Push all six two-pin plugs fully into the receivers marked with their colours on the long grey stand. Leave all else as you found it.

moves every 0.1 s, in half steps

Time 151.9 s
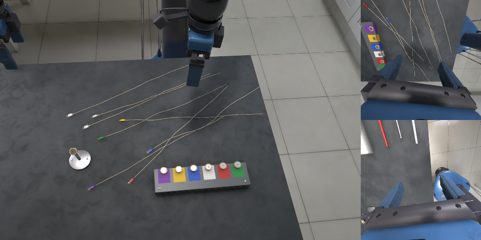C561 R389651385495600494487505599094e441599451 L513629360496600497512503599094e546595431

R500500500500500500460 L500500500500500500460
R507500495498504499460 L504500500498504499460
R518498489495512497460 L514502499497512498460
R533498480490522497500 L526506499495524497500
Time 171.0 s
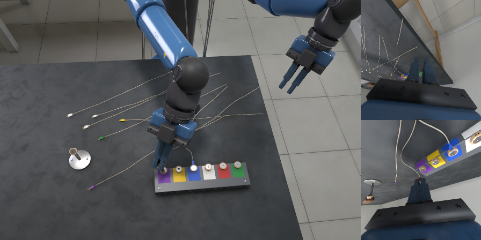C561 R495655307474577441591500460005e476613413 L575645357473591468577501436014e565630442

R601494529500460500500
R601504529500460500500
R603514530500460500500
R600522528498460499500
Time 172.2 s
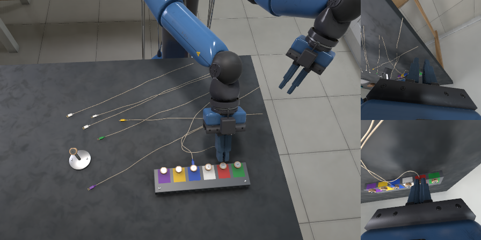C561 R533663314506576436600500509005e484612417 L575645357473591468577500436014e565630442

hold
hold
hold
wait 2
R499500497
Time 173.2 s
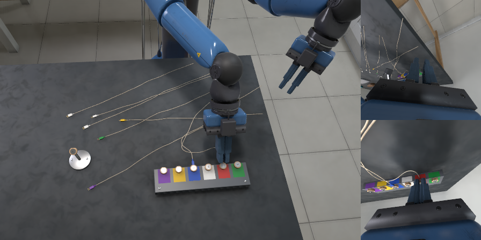C561 R533663313506577436600500509005e484611416 L575645357473591468577500436014e565630442

R500500493
R500500493
R501500491
R500500488
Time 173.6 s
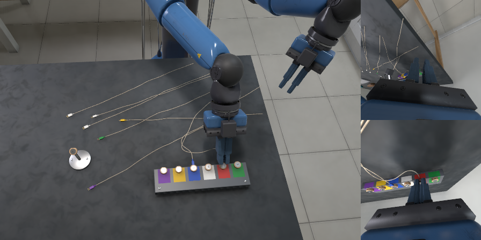C561 R533663312506577436600500509005e485610415 L575645358473591467577500436014e565630442

R501500487
R502500485
R501500487498498499500
hold
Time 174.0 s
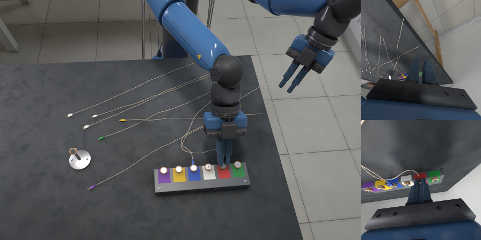C561 R533663311507577437599500510005e485609414 L575645358473591467577500436014e565630442

hold
hold
R500500493
R500500500497500498510
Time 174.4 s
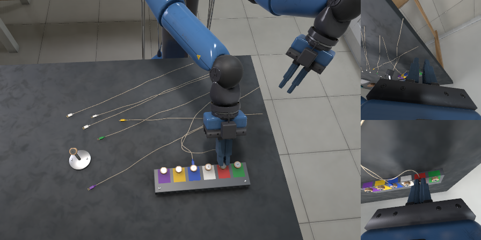C561 R533663311507577437599500510005e485609414 L575645357473591468577500436014e565630442

R500500500498500499509
hold
hold
hold
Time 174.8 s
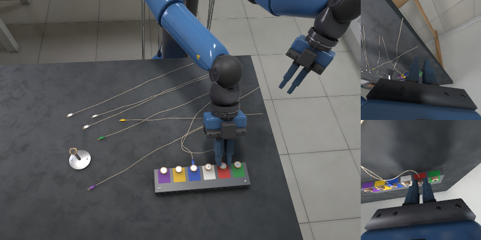C561 R533663311507577436599499510014e485610414 L575645357473591468577500436014e565630442

R500498500
R499496502
R499488509
R494480518500504500500
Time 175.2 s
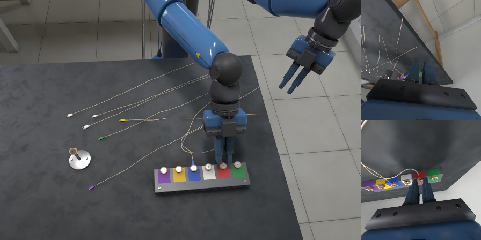C561 R533661312507577436600499510014e484611415 L575645357473591468577501436014e565630442

R473480526500516500500
R451486532499530502500
R436496535499542502500
R425502533500550500500
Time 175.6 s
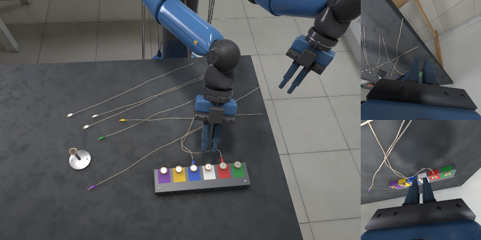C561 R521659319490576436599500485014e481616421 L575645357473591468577501436014e565630442

R421506533500552500500
R419508532500552500500
R421506533500552500500
R420506534502552501500
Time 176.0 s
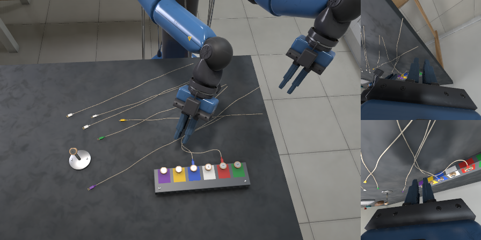C561 R504660327467577445585499448014e478619425 L575645357473591468577501436014e565630442

R420506534502554501500
R420506534501554503500
R421506537501552503500
R421508537500552500500
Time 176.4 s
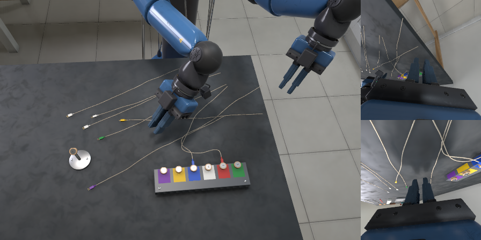C561 R486662334448577462558500419014e476619425 L575645357473591468577501436014e565630442

R422506535500554500500
R426504536502552501500
R435504532502544501500
R445504526500538500500
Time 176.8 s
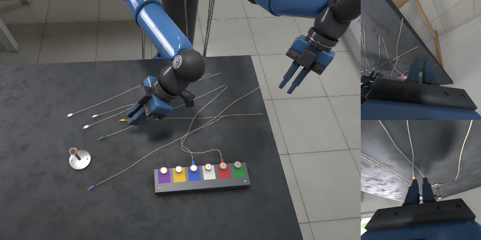C561 R471663342438577484525500403014e472620423 L575645357473591468577500436014e565630442

R458504520500530500500
R470502515500520500500
R482500511500512500500
R490500506502506501500
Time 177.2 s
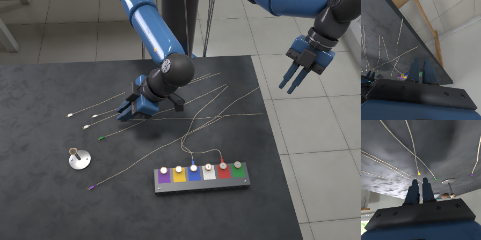C561 R465663344437577493511500401014e470620422 L575645357473591468577500436014e565630442

hold
R500500500500502500500
R500500500
hold
hold
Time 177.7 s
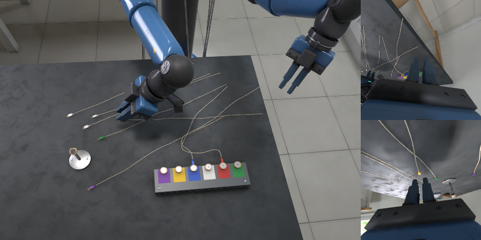C561 R465664344436577494510500400014e470619421 L575645357473591468577500436014e565630442

hold
hold
R496508500499496502500
R493518500499494502500
R493520500500494500500
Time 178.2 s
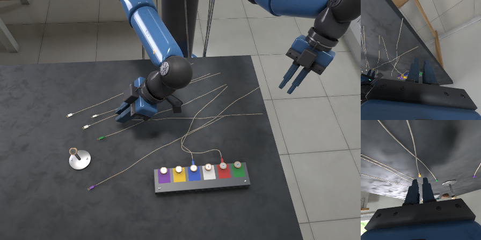C561 R464666344436576492513500401014e469620423 L575645357473591468577501436014e565630442

R496516500
R497512501
R500508500
R500506500
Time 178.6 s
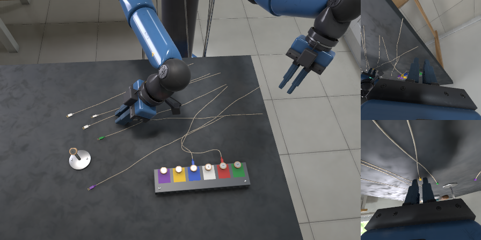C561 R463669344436576491514500401014e469620423 L575645357473591468577500436014e565630442

hold
hold
R500498500500500500486
hold
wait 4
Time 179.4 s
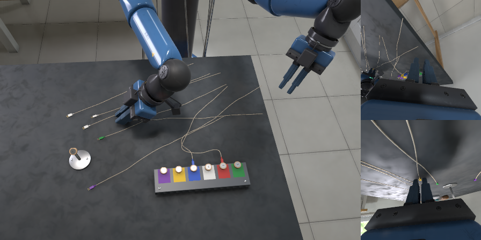C561 R463669344436576491514500401006e469620423 L575645357473591468577500436014e565630442

hold
hold
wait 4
R504486500500498500500
R510472499500494500500
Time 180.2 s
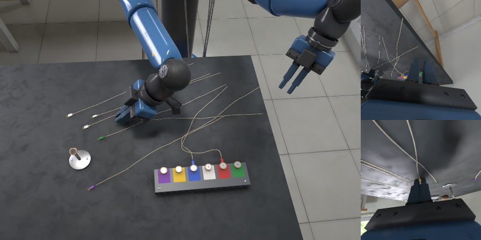C561 R464668344436576491514500401005e469620423 L575645357473591468577500436014e565630442

R519466490500482500500
R528464479500470500500
R538466471500458500500
R543470465500450500500
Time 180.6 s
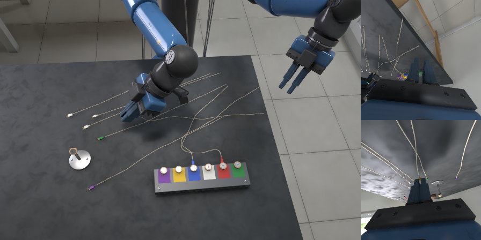C561 R470660340440577477536500407005e470621425 L575645357473591468577500436014e565630442

R545476462500448500500
R547482463500448500500
R546490464498448499500
R546496464498448499500
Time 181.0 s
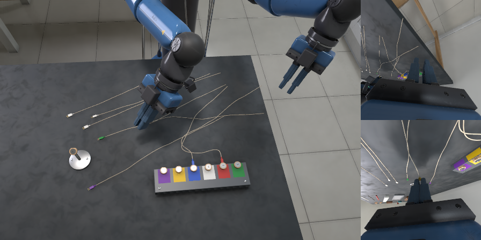C561 R480656332454577455570500428005e470622428 L575645357473591468577501436014e565630442

R548498465498446499500
R548500465498446499500
R548504465500448500500
R548508465500448500500
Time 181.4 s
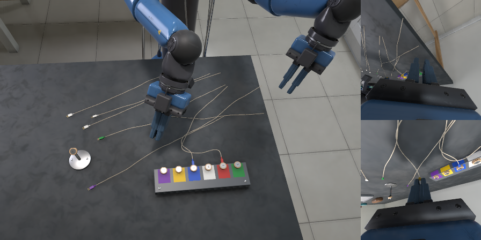C561 R491656324476576440593500462005e469623429 L575645357473591468577500436014e565630442

R548510465500448500500
R547512467501448498500
R540514470501456498500
R529516473498466499500
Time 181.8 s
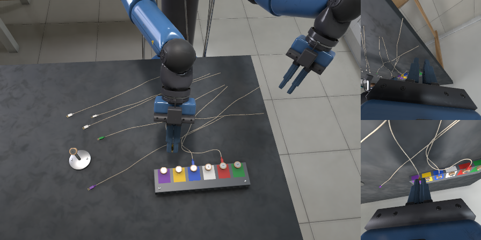C561 R502659317499577436600500499005e468622426 L575645357473591468577500436014e565630442

R519518476498480499500
R510518478501490498500
R505512484
R501506491
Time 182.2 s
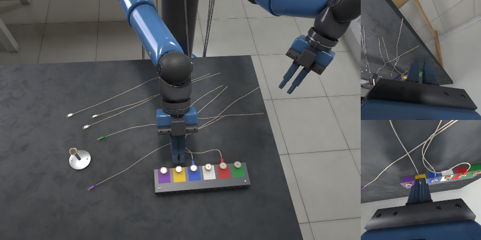C561 R504663312507577436600499510005e469620423 L575645357473591468577500436014e565630442

R499504497
hold
hold
hold
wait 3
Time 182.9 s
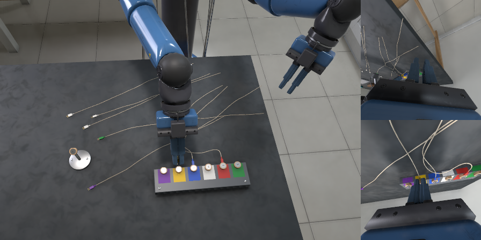C561 R504663311507577436600499510005e469620422 L575645357473591468577500436014e565630442

R501498498499500502500
R500498496
R501498494
R501498494
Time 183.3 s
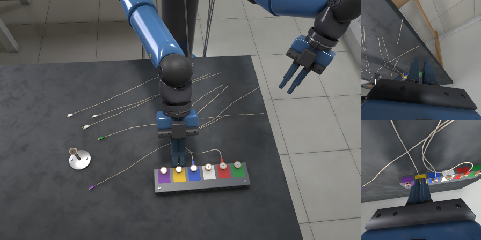C561 R505663310506576436600500510005e469620422 L575645357473591468577500436014e565630442

R500498496
R499500495
R500500493
R501500491
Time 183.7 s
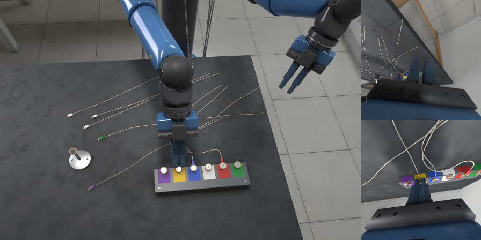C561 R505663310506577436600500510005e470619420 L575645357473591468577500436014e565630442

R500500488
R501500487
R501500487
R501500487
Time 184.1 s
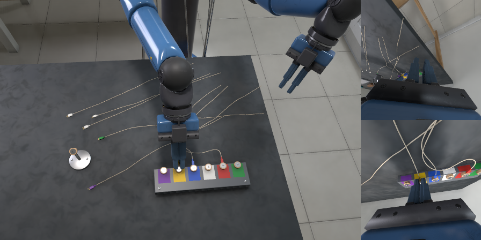C561 R505663308506577437600500510005e470618419 L575645358473591467577500436014e565630442

hold
hold
hold
R500500493
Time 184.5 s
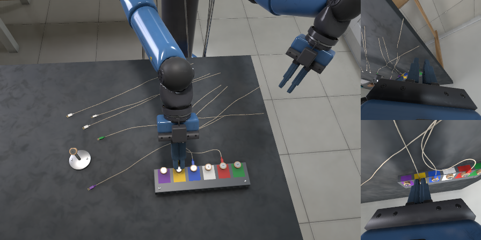C561 R505663308506577437600500510005e470618419 L575645358473591467577500436014e565630442

R500498500496500500510
hold
hold
hold
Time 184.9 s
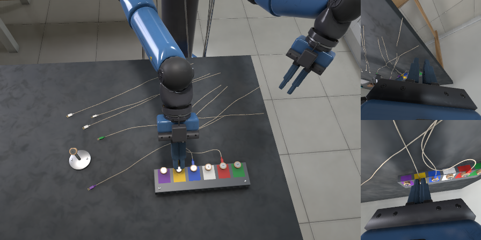C561 R505663308506577436600500510005e470618420 L575645357473591468577500436014e565630442

hold
hold
R499500502
R498488511
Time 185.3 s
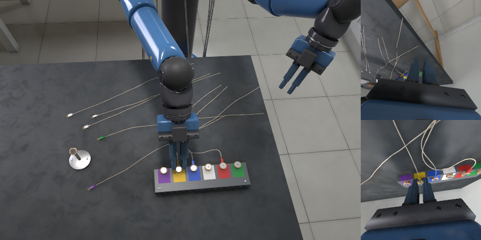C561 R505663308506576436600500510015e470618420 L575645357473591468577501436014e565630442

R493478519500504500500
R473480523500518500500
R450488526501532498500
R433498528501542498500
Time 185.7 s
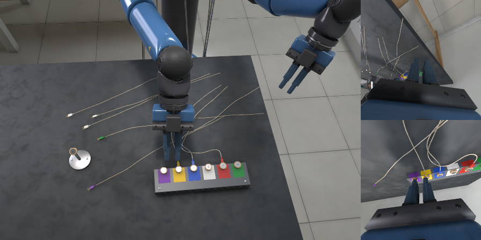C561 R499659313498576436600500497015e468621424 L575645357473591468577501436014e565630442

R423506529500550500500
R419508527500554500500
R418508526502554501500
R418508529501554503500
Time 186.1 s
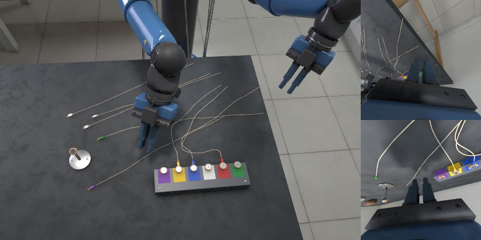C561 R481660319474577442591499458015e466623427 L575645357473591468577500436014e565630442

R420510530501554503500
R420510530500556500500
R421508528500554500500
R429506526500546500500
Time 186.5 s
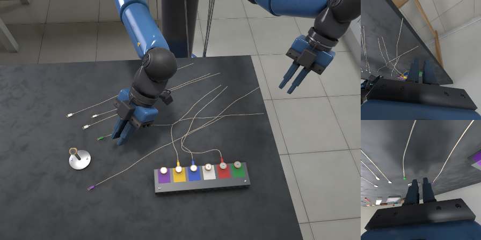C561 R463662326452577457566500425015e465623426 L575645357473591468577500436014e565630442

R441506521500540500500
R456504516502530501500
R470502512502520501500
R481502510500514500500
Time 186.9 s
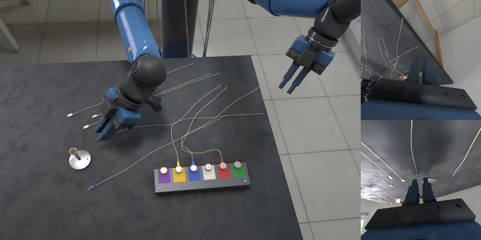C561 R453663330443577470546500411015e463622424 L575645357473591468577500436014e565630442

R491500504500508500500
R496500502
hold
hold
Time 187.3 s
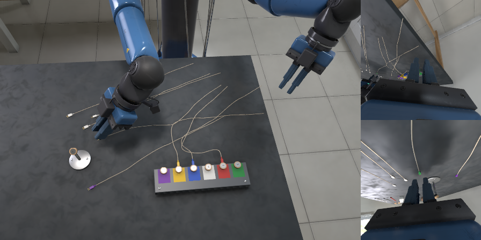C561 R451664330442577472543500410015e463622423 L575645357473591468577500436014e565630442

hold
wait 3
R497508498
R495518497
R495520497500502500500
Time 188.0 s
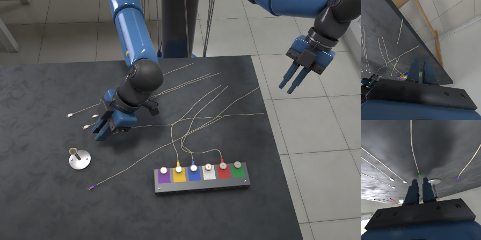C561 R451666330442577472543500410015e463622423 L575645357473591468577500436014e565630442

R497516498
R498512499
R500508500
hold
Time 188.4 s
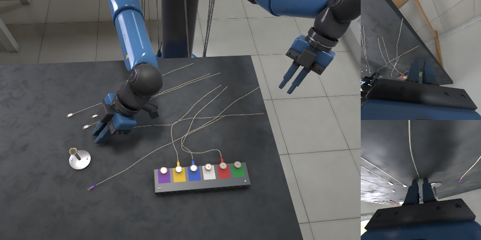C561 R450669330442577473542500409015e463621422 L575645357473591468577500436014e565630442

hold
R500500500500500500485
hold
hold
hold
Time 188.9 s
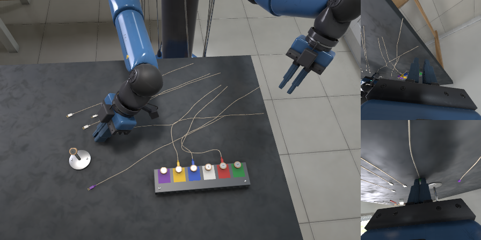C561 R450669330442577473542500409005e463621422 L575645357473591468577500436014e565630442

hold
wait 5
R503484502
R511470502500496500500
R533462498500488500500
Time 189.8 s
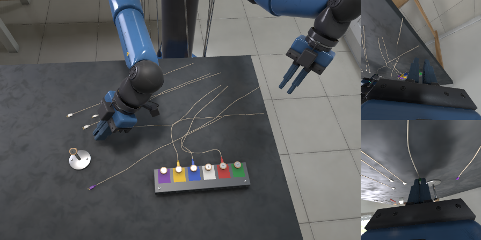C561 R451666330442577472544500410005e463621423 L575645357473591468577500436014e565630442

R557456494500480500500
R580452489499470502500
R596450486500462500500
R605456487500458500500
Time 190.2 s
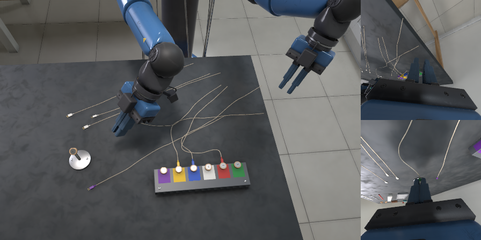C561 R468655328450577460562500422005e468621424 L575645357473591468577500436014e565630442

R610466485500458500500
R613480485500456500500
R613490485500454500500
R616498484500454500500
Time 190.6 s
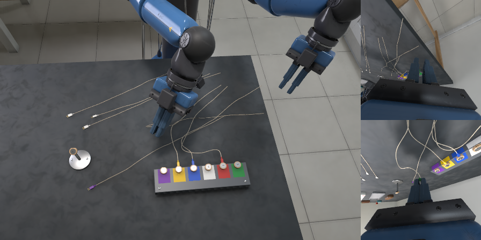C561 R494650325466576445585501447005e474620424 L575645357473591468577500436014e565630442

R617502485499454497500
R616512487499454497500
R615520486500456500500
R615528486500456500500
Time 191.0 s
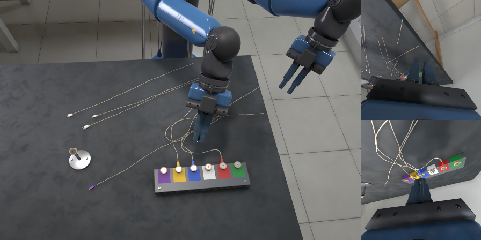C561 R520653321486576437598501479005e481616423 L575645357473591468577500436014e565630442

R608534486501456498500
R589534487501464498500
R566530485499474497500
R540524484499484497500
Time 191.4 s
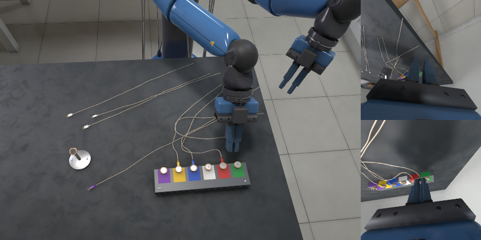C561 R540660318504576436600501506005e488611418 L575645357473591468577500436014e565630442

R515520483501492498500
R502514485
R501508491500500500500
hold
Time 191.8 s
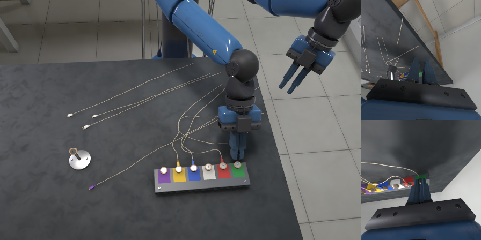C561 R542663315506577436600500510005e490608415 L575645357473591468577500436014e565630442

R500500500
hold
hold
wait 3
R499500497
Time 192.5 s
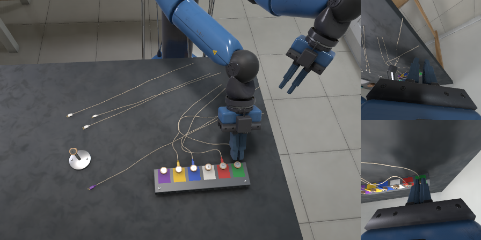C561 R542663315506577436600500510005e490607415 L575645357473591468577500436014e565630442

R499500495
R500500493
R500500493
R500498496
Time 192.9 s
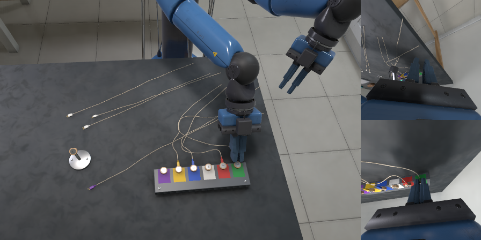C561 R542663314506577436600500510005e490606414 L575645357473591468577500436014e565630442

R500498496
R501498491
R502498489
R500500488
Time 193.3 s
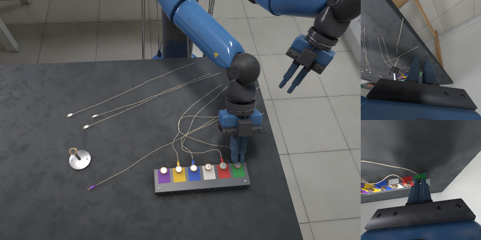C561 R543663313506577437600500510005e491605413 L575645358473591467577500436014e565630442

R499500486
R499500486
R499500486
hold
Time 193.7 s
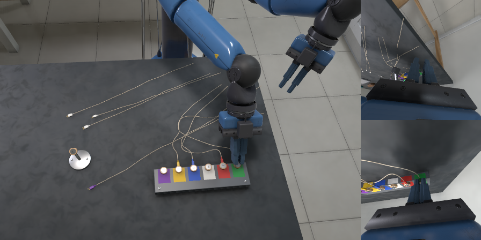C561 R543663312506577437600500510005e491603411 L575645358473591467577500436014e565630442

hold
hold
R500500493
R498500499496500500510
